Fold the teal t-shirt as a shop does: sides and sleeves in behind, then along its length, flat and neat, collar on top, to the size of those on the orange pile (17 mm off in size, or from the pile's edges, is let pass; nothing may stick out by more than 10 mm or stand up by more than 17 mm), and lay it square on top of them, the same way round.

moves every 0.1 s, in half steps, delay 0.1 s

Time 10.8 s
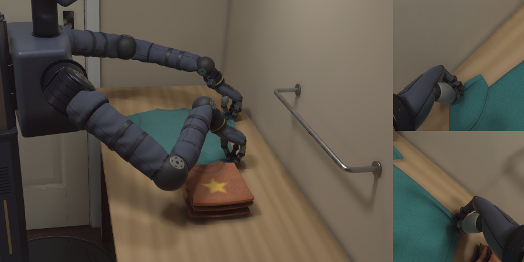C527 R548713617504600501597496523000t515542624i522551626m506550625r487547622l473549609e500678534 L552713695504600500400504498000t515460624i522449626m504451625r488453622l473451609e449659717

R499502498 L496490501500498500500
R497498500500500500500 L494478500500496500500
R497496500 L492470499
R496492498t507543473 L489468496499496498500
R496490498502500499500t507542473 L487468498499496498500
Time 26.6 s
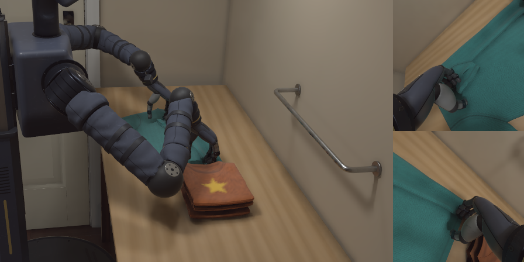C527 R520709611483599496596517523045t515517624i521577625m504577625r487577622l472579609e497680529 L485709679484599496404484477052t515486624i521420625m504419625r488419622l472416609e418658739

R497490500 L507486502502496493500i500493500m500493500
R496488498 L508488503502496493500m500500499
R496486498e506488500 L511488504502496493500m500501500
R496486498 L514490504502494493500
R496486498 L517492504503494492500
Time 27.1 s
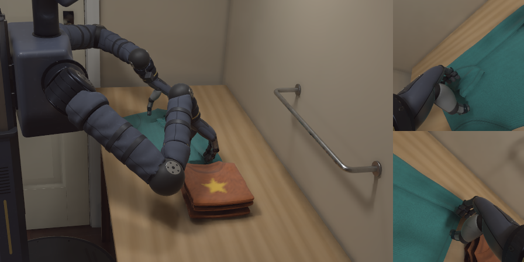C527 R519706611484599496596517522045t515517624i521577625m504577625r487577622l472579609e497679530 L487705680491600498404491473072t515497624i521410625m504409625r488409622l472409608e419657739

R496486498 L518496506503494492500
R497484500 L521498506502494490500
R497486500 L522502507502494490500
R496486498 L522504507502496493500
R496488498 L522506507502496493500
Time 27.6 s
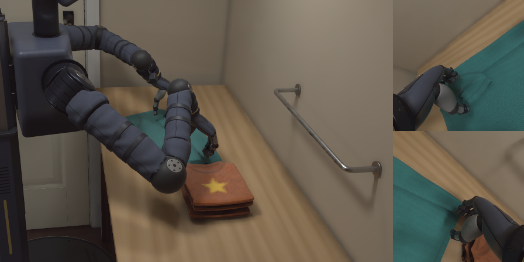C527 R518702610483599496596517523045t515517624i521577625m504577625r487577622l472579609e498678530 L493705681499600500405499467072t515497624i521410625m504409625r488409622l472409608e420658738

R496488498 L524506506502496493500
R497490500 L520506504502496493500
R497492500 L517506504502496496500
L508504503500498497500
hold
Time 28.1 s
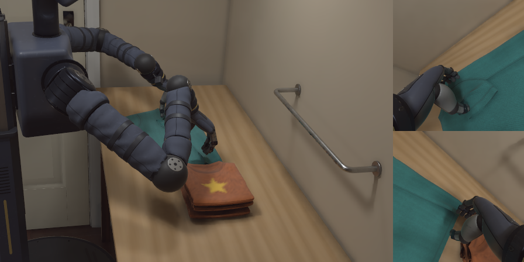C527 R518700610483599496596517523045t515517624i521577625m504577625r487577622l472579609e499677530 L499707683504600501407504464072t515497624i521410625m504409625r488409622l472409608e422660737

L500500500
hold
hold
L500504500e501494502
L498508501502500499500
L498510501
